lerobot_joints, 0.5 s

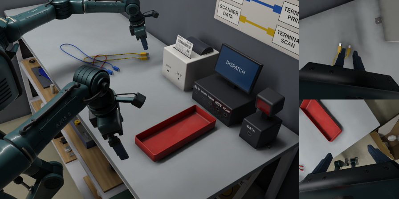R joints 121 65 -102 111 102 -83 48, 454 -272 191, 29 14 -95, -1 -99 -15, 110. L joints 97 46 -99 55 87 -74 5, 640 432 82, 29 11 -95, -8 -99 -14, 24. Torso joints 336. Base. Camera 409 -850 754, 16 78 -61, 98 -18 3
{"right_j1.pos": 121.4, "right_j2.pos": 65.0, "right_j3.pos": -101.8, "right_j4.pos": 111.1, "right_j5.pos": 102.1, "right_j6.pos": -83.4, "right_j7.pos": 48.0, "right_grip.pos": 100, "left_j1.pos": 97.3, "left_j2.pos": 45.7, "left_j3.pos": -99.0, "left_j4.pos": 55.2, "left_j5.pos": 87.0, "left_j6.pos": -74.1, "left_j7.pos": 4.7, "left_grip.pos": 22, "t1.pos": 336.4, "forward.pos": 0.0, "left.pos": 0.0, "turn_left.pos": 0.0}

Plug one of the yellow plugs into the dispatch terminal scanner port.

{"right_j1.pos": 121.4, "right_j2.pos": 65.0, "right_j3.pos": -101.8, "right_j4.pos": 111.1, "right_j5.pos": 102.1, "right_j6.pos": -83.4, "right_j7.pos": 48.0, "right_grip.pos": 100, "left_j1.pos": 90.8, "left_j2.pos": 41.7, "left_j3.pos": -97.6, "left_j4.pos": 47.3, "left_j5.pos": 86.9, "left_j6.pos": -67.8, "left_j7.pos": 1.3, "left_grip.pos": 22, "t1.pos": 336.4, "forward.pos": -0.2, "left.pos": 0.1, "turn_left.pos": 0.0}
